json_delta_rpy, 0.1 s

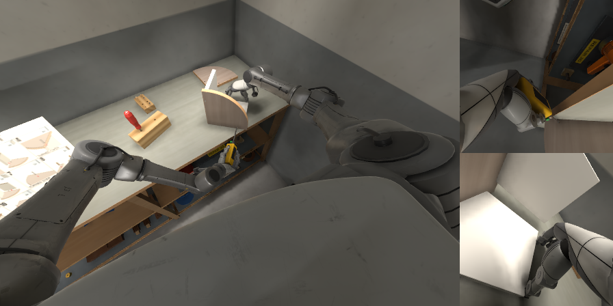R 763 -367 21, 14 -7 -99, 68 73 4, 100, tips 9 -8 133, 24 104 137, 6 112 136, -11 113 132. L 470 -191 7, 80 -60 -4, 32 37 87, 35, tips 15 -26 133, 27 -77 136, 7 -78 135, -11 -68 131. Base. Head -24 61. Camera 117 -29 686, 44 -20 -87, -41 -91 0

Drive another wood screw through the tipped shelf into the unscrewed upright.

{"right": {"grip": 0.94}, "left": {"position": {"x": 1.1, "y": -0.6, "z": 0.0}, "grip": 0.20, "ring": {"ring_x": 0.0, "ring_y": 2.0, "ring_z": 0.2}}}
